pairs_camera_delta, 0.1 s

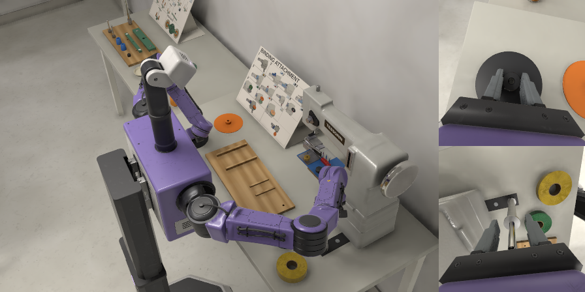R 375 252 1768, 6 71 70, -89 36 -28, 52. L -122 -51 2355, -23 14 96, 90 -35 27, 36. Base. Camera 1627, -6 -71 -70

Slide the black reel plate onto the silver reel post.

R: position x=-11 y=-20 z=+1 rotation rx=+1.0 ry=-2.5 rz=-4.0 | L: position x=+0 y=+0 z=+0 rotation rx=+0.0 ry=+0.0 rz=+0.1 grip=-10 | base forward=+0 left=+0 turn_left=+0.0
